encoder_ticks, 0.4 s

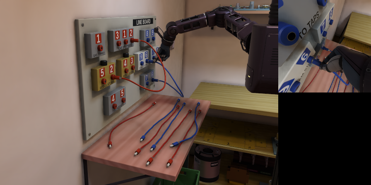R joints -43 115 27 86 91 -56 129, 529 -454 280, 53 37 -76, -12 -86 -50, 0, tips 12 34 105, 14 43 106, 5 38 53, -8 35 48, -18 34 44. Torso joints 822. Base. Camera 297 962 547, 21 -93 -30, -98 -22 0
1562,3357,2360,3025,3087,1405,3520,0,12,34,105,14,43,106,5,38,53,-8,35,48,-18,34,44,822,0,0,2048

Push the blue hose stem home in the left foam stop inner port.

1506,3396,2383,2962,3128,1431,3491,0,16,66,88,20,14,88,5,38,52,-8,36,47,-18,35,43,822,0,0,2048
